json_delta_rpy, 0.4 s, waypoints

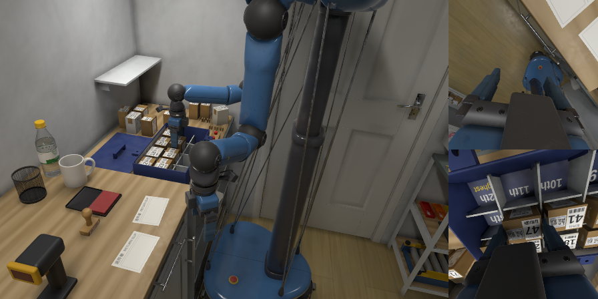R 419 -20 921, 0 0 -100, 1 100 0, 73. L 160 510 1000, 0 0 -100, 56 -83 0, 94. Base. Camera 11 1117 1639, 14 -83 -53, -98 -21 6

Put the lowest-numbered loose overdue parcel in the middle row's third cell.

{"right": {"position": {"x": 0.2, "y": 0.1, "z": -10.1}, "rotation": {"roll": 0.0, "pitch": 0.0, "yaw": 0.5}, "grip": 0.93}, "left": {"position": {"x": -0.1, "y": -0.1, "z": 0.0}}, "base": {"forward": -0.1, "left": 0.0, "turn_left": 0.0}}
